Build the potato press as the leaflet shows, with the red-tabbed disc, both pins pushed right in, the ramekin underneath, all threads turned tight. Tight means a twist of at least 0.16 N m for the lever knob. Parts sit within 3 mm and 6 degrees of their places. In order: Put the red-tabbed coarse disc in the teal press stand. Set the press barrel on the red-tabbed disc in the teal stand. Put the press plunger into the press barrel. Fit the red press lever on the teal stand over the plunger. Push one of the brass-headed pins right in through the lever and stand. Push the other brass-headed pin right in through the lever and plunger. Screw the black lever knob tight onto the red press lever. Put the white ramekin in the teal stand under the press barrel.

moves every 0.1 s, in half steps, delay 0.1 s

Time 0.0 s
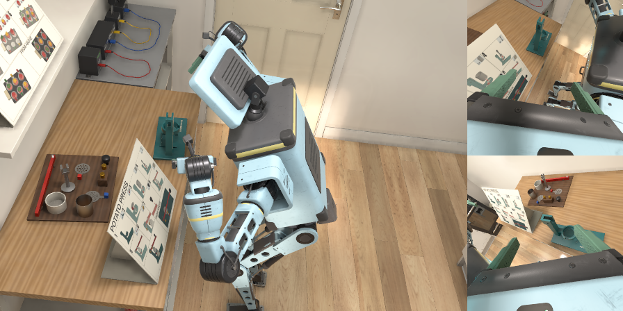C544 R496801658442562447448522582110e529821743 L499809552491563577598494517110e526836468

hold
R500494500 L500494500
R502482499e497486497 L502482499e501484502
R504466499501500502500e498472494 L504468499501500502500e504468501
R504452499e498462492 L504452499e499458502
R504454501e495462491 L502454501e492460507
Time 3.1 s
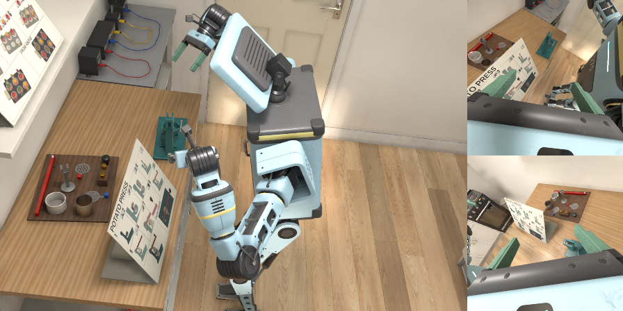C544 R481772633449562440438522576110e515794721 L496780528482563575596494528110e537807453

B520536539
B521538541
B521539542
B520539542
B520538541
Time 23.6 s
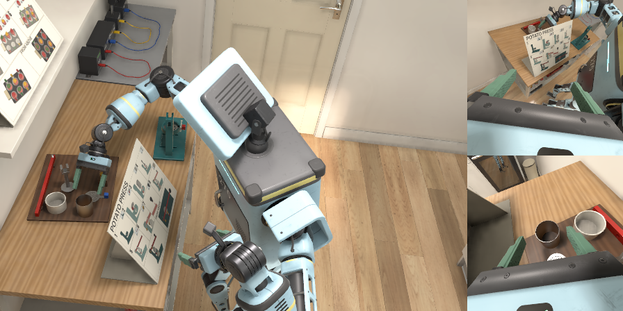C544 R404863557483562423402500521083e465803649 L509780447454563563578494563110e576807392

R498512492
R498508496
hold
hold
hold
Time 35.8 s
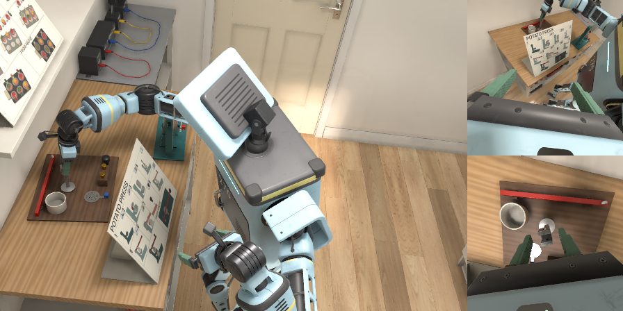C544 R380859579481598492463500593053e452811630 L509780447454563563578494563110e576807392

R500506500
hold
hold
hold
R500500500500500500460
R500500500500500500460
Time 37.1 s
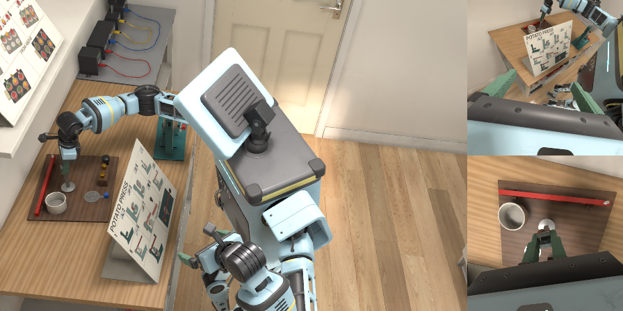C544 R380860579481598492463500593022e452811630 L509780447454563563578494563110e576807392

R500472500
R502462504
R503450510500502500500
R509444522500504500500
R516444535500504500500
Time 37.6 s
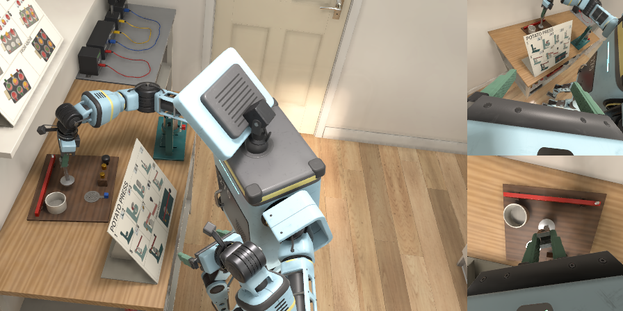C544 R381850580480598492464500593022e452808631 L509780447454563563578494563110e576807392

R522446552500506500500e521472541
R530450563500508500500
R540454574500510500500
R546458580500510500500
R551464582499510498500
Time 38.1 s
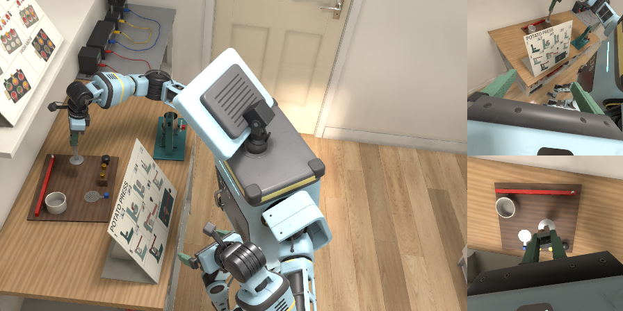C544 R389837596479598494471500596022e459802642 L509780447454563563578494563110e576807392

R557466579501510497500
R561468579502508499500
R565472577500508500500
R565474574500508500500
R564476566500508500500
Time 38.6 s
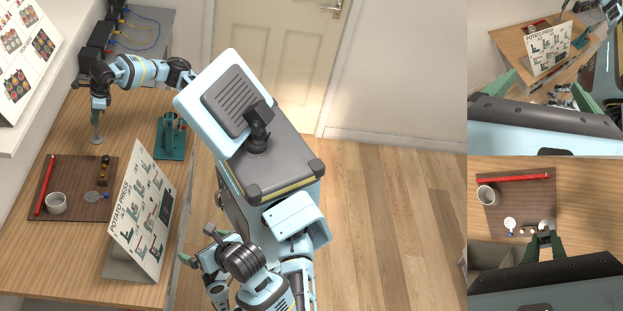C544 R405828617479598496479500598022e476797659 L509780447454563563578494563110e576807392

R566478563499508498500
R573480563499506498500
R580480562500506500500e589484533
R583482561500508500500e593490528
R585482560500508500500
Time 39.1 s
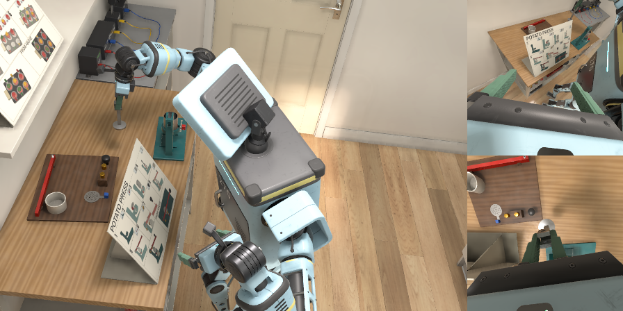C544 R424823634478598497485500599022e499792670 L509780447454563563578494563110e576807392

R588484556501508497500
R588484549499508498500
R591486545500508500500e601502504
R592488542500506500500e600510498
R592490538500506500500e596510491
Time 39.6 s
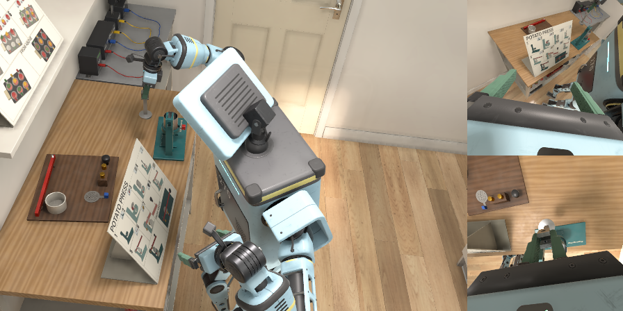C544 R448819648478598499493500600022e526790673 L509780447454563563578494563110e576807392

R585494530499506498500e590510487
R575502524500506500500e579514484
R558510517502504499500e561514484
R542512512502504499500
R526512507499502498500
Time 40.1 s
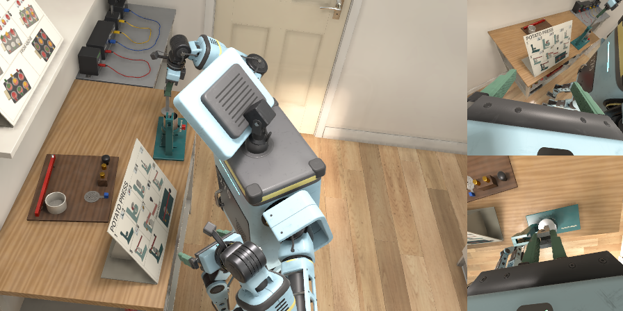C544 R468819655478598500498499600022e549794670 L509780447454563563578494563110e576807392

R511510503
R503508501
hold
hold
hold
R500502500
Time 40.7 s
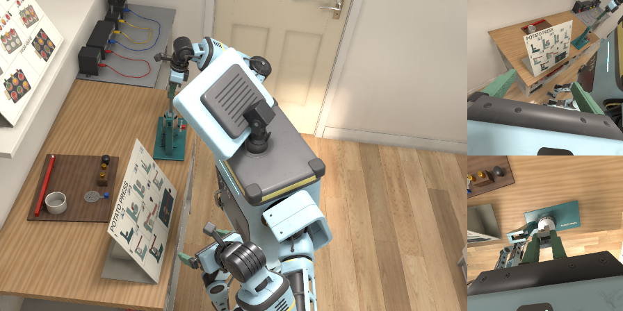C544 R471821656479598500498500600022e553795668 L509780447454563563578494563110e576807392

R498506501
R498514501499500503500
R500522500
R500528500
R500530500
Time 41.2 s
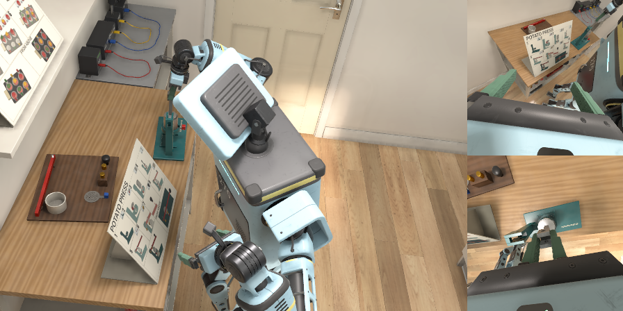C544 R471825656478598500498500600022e555797668 L509780447454563563578494563110e576807392

R500532500
R500532500e505516497
R500532500
R499530498
R499530498
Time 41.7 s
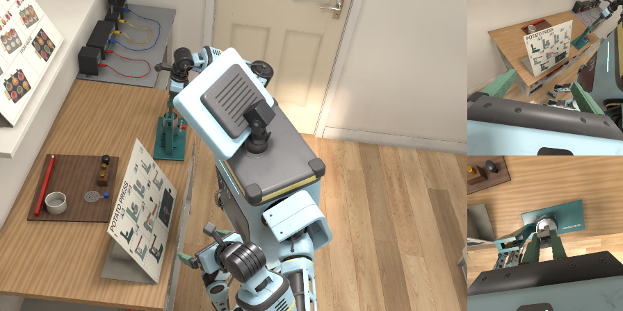C544 R470834656478598500498500600022e556800667 L509780447454563563578494563110e576807392

R500528500
R500522500
R500514500
R500506500
hold
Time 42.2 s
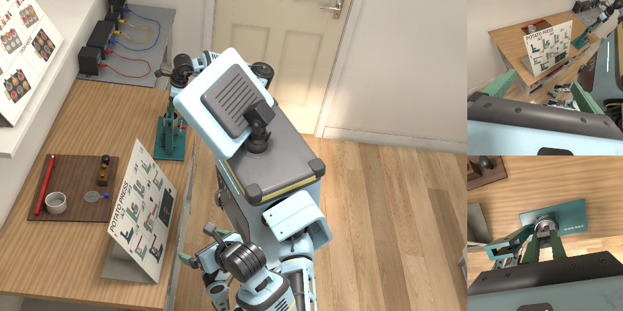C544 R470840656478598500498500600022e558801667 L509780447454563563578494563110e576807392

hold
hold
R503500501
hold
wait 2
R500500500500500500524
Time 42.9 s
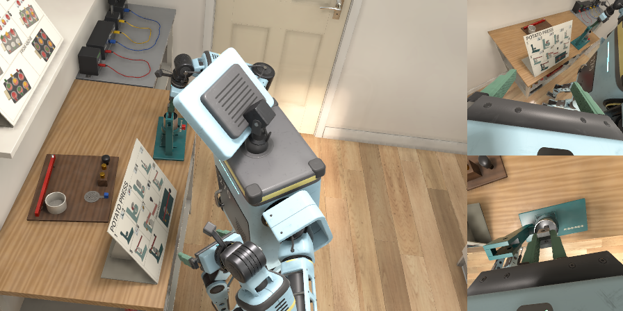C544 R471840656478598500498500600022e558801666 L509780447454563563578494563110e576807392

hold
hold
hold
hold
R500494500
R503486501
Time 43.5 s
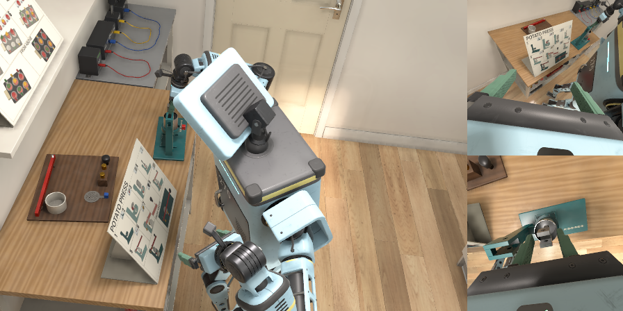C544 R471840656478598500498500600046e558801666 L509780447454563563578494563110e576807392

R504474500e496498500
R504462500e495496503
R497456495500498500500e488490506
R488456490500494500500e478488509
R472470481501486502500
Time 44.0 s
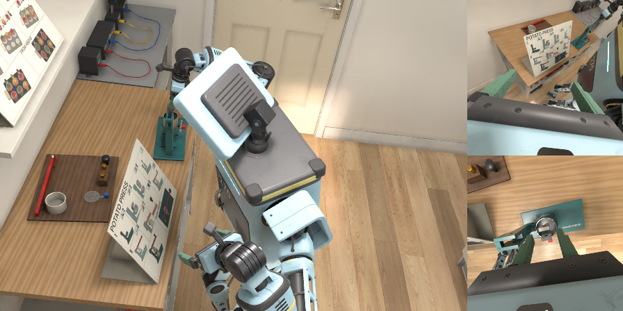C544 R471832656478597500498500600046e557799667 L509780447454563563578494563110e577807392

R453486470500478504500
R434504460501472506500
R421520451501468506500e423502522
R412528444500464509500e413506518
R409530441500462509500e411504515
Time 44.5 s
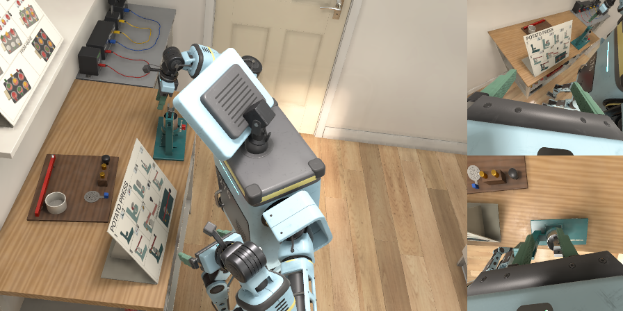C544 R457830647475597496477498597046e542798671 L509780447454563563578494563110e576807392

R409530441501462511500e410500508
R409530441501462511500e406500501
R410528443500462509500e409500498
R410530443500462509500e405498491
R407530442501462511500e410498488
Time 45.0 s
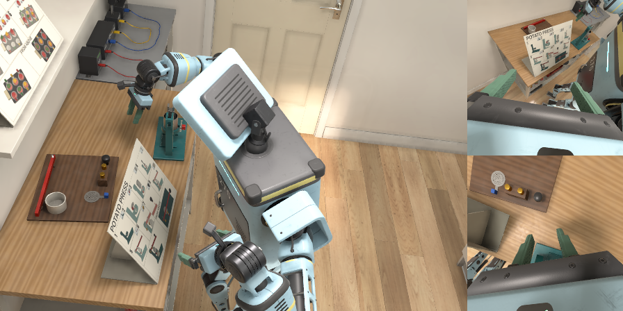C544 R433838631470595486445495583046e517798673 L509780447454563563578494563110e576807392

R409532441501462511500
R410530443501462511500
R410532443500462509500
R409530441500462509500
R410530443500462509500
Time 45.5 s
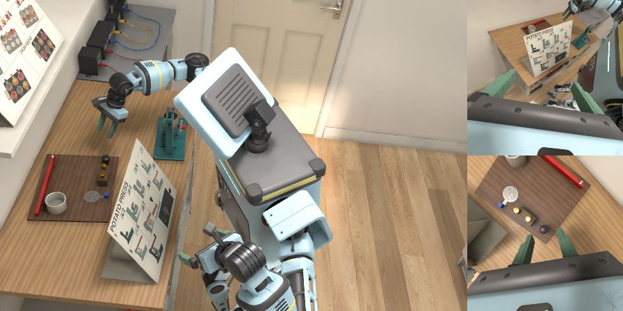C544 R408846616470592476420489559046e492797667 L509780447454563563578494563110e577807392

R410530443501462511500
R410530443499462512500
R409530441499462512500
R410530443500464509500
R412530444500464509500e421512417
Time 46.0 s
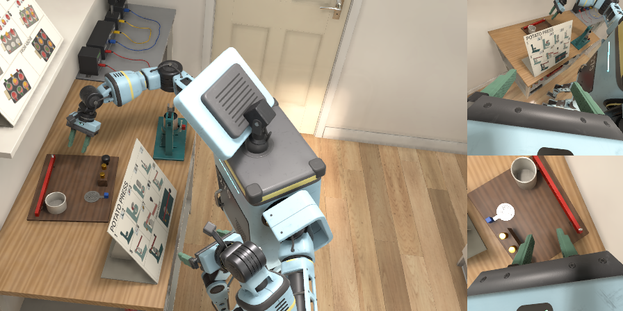C544 R384855600472590466406481527046e469800652 L509780447454563563578494563110e577807392

R418532446501466511500
R429534454501472511500
R441538461501478506500
R461540473500486504500
R477538482499492503500
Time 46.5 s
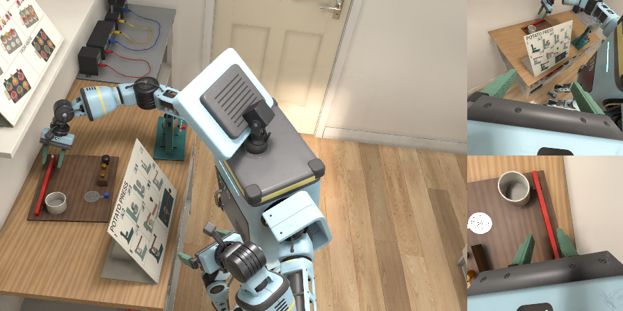C544 R364864586477588459403475499046e450805629 L509780447454563563578494563110e576807392

R487526493
R495518496
R497508499501500502500
R500504500
hold
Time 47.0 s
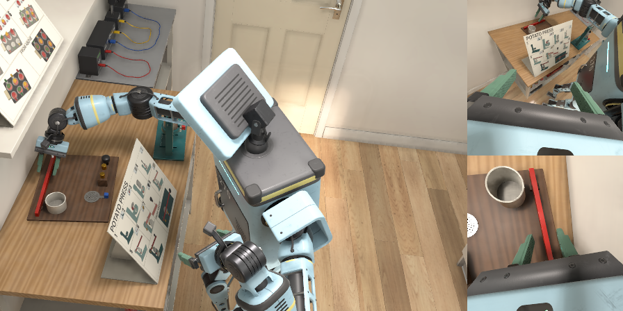C544 R361871583478588458404474496046e448809622 L509780447454563563578494563110e576807392

hold
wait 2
R500508500500500500490
R499516498
R497530495
R494538492
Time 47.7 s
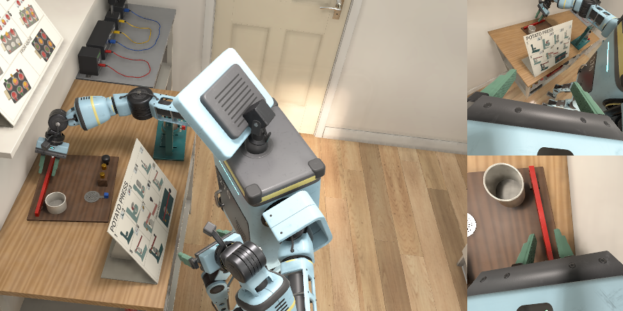C544 R361872583478588459404473496036e448810622 L509780447454563563578494563110e576807392

R494542492
R495538491
R497526495
R498514496
hold
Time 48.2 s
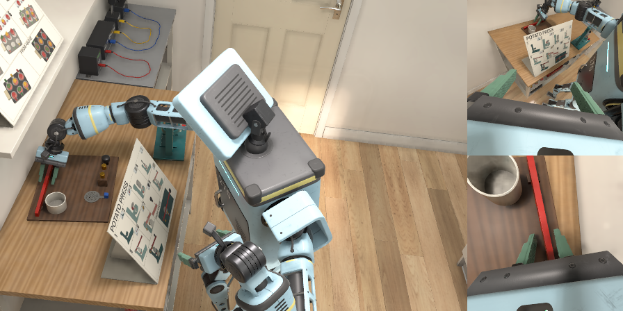C544 R360882581478588458404473495036e446815616 L509780447454563563578494563110e576807392

R500502500
hold
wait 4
R499500503
hold
R500500500
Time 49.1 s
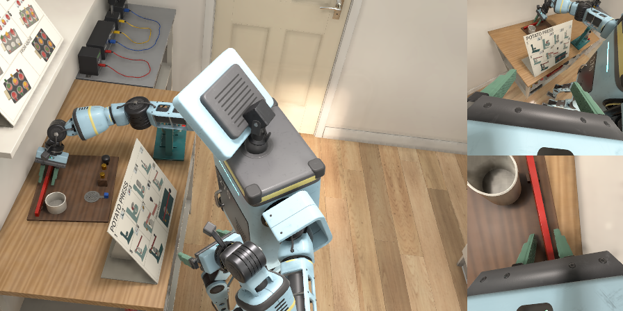C544 R360883581477588459404473496036e446815615 L509780447454563563578494563110e576807392

hold
R500500500500500500464
R500500500
hold
hold
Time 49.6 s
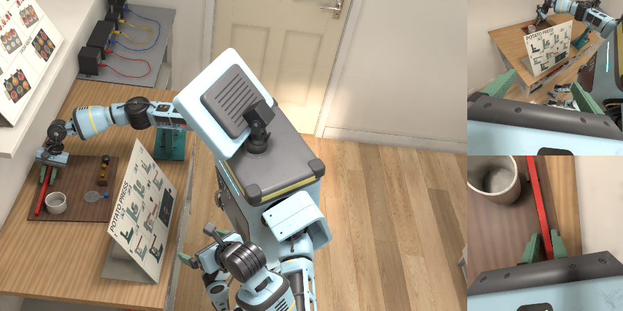C544 R360883581477588458404473496018e446815615 L509780447454563563578494563110e576807392

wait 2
R500502500
R500498500
R500492500
R500478500
R500462500
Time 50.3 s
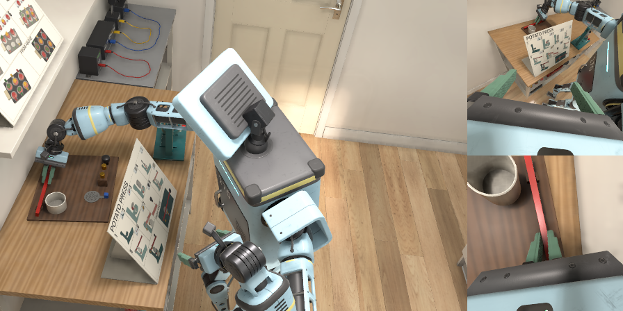C544 R360882581478588458403474496012e446815615 L509781447454563563578494563110e576807392

R500440500
R500428500498500501500
R501426502
R500428500
R500432500
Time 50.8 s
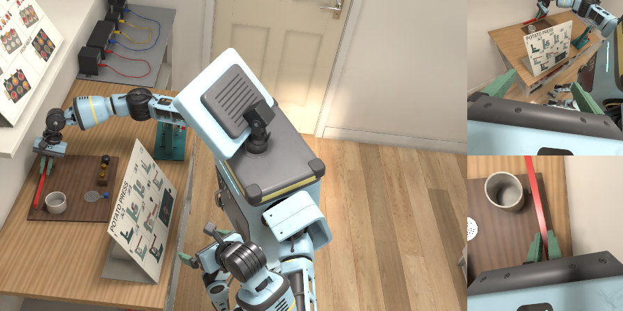C544 R360867582478588459404474496012e447808620 L509780447454563563578494563110e576807392

R500442500
R500460500
R499474498
hold
R500494500
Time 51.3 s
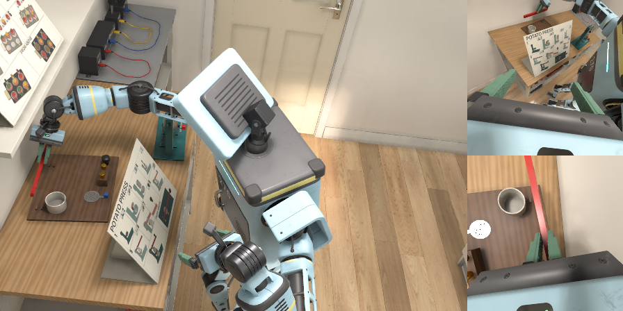C544 R360854582478588459404474496012e447802622 L509780447454563563578494563110e576807392

hold
hold
hold
B498498500
B495495501
B492491503
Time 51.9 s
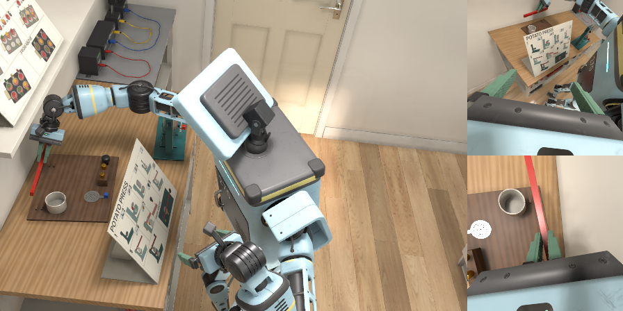C544 R360854582478588459404474496012e447802623 L509781447454563563578494563110e576807393

B489488504
B486485505
B483482506
B480479508
B477476508
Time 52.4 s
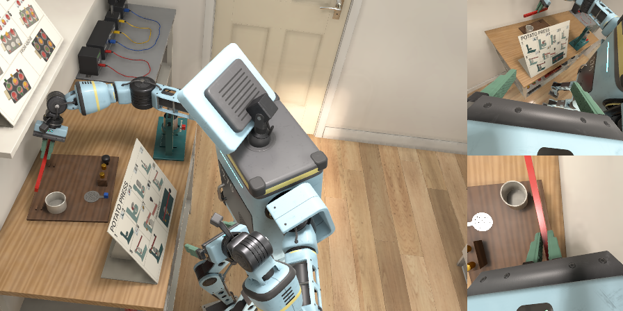C544 R362854587479588458404474494012e449802630 L513781455453563562577494564110e582807402

B474473509
B472471510
B470469511
B468466511
B467464512
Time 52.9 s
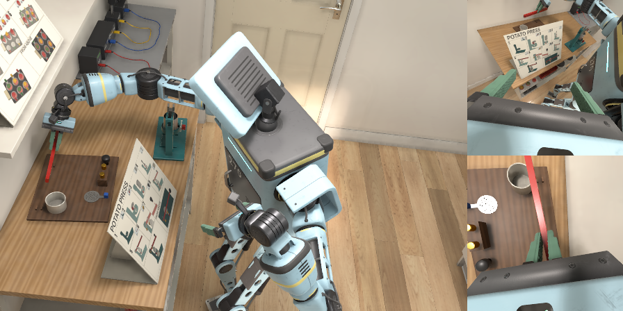C544 R367854600480588457404474491012e452802645 L523780473451563560574494567110e593807422

B466463513
B464462513
B463461513
B463461513
B463460513
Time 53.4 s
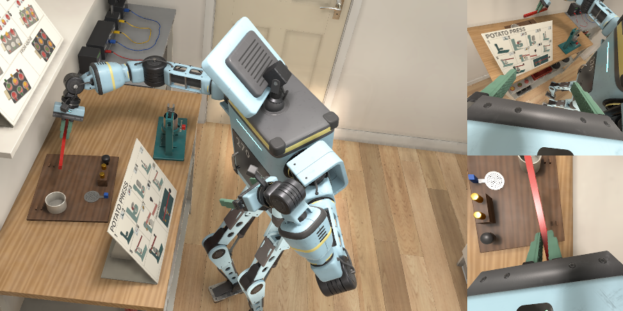C544 R373854617482588457404474486012e455802666 L534780498448563558571494570110e607807450

B462459514
B462460514
B463461513
B464462513
B465463513
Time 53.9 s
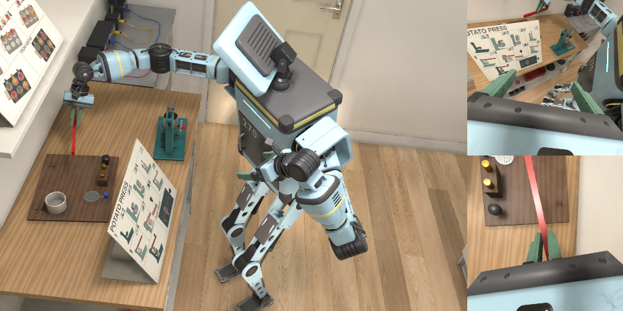C544 R378854636484588456405474481012e458802689 L545780525445563555568494573110e620807481

B466464512
B468466511
B470468511
B472470510
B474473509
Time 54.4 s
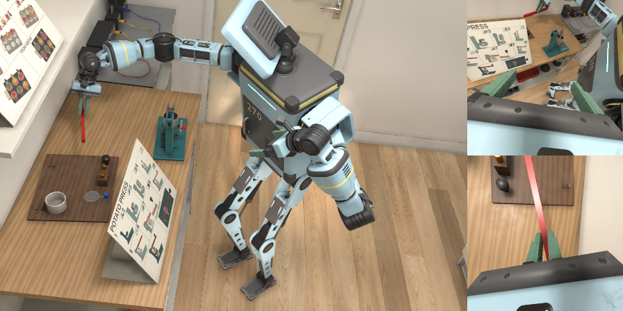C544 R382854653486588455406474477012e459802710 L554780550443563553564494576110e631807509

B477476508
B479478507
B482481506
B485484506
B488488505
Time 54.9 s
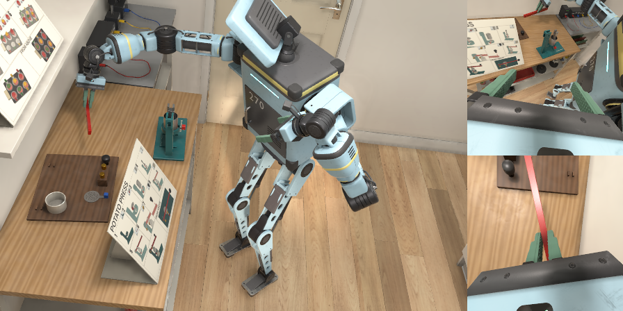C544 R384854665488588455407474475012e460802724 L559780567441563551562494578110e637807528

B491491503
B495494501
hold
hold
hold
